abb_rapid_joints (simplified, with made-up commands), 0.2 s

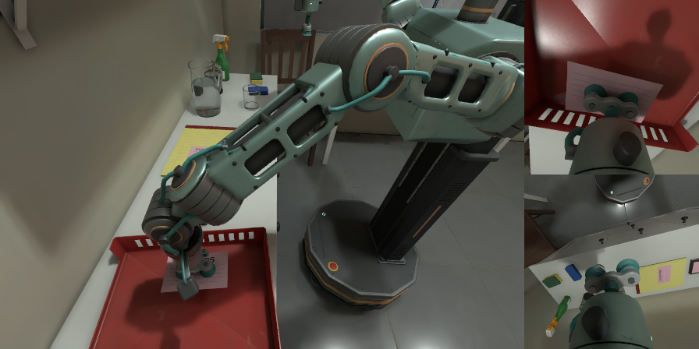R joints 154 34 57 119 72 -48 -12, 408 -213 345, 0 0 -100, 0 100 0, 40. L joints 110 16 -20 58 -22 -51 -88, 648 473 63, -2 0 -100, 99 12 -2, 0. Torso joints 647. Camera 515 681 545, 2 -72 -69, -100 -5 3
T_ROB_R: MoveAbsJ [154.0,33.6,57.0,119.5,71.6,-47.5,-11.9], v10, fine, tool0;
T_ROB_R: g_MoveTo 40.0;
T_ROB_L: MoveAbsJ [109.7,15.9,-20.5,57.8,-21.6,-50.8,-87.9], v10, fine, tool0;
T_ROB_L: g_MoveTo 0.0;
Set_torso [647.2];

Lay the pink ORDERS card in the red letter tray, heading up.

T_ROB_R: MoveAbsJ [154.0,33.7,56.9,119.5,71.6,-47.5,-12.0], v10, fine, tool0;
T_ROB_L: MoveAbsJ [103.0,18.4,-18.2,51.2,-21.3,-49.9,-87.4], v300, fine, tool0;
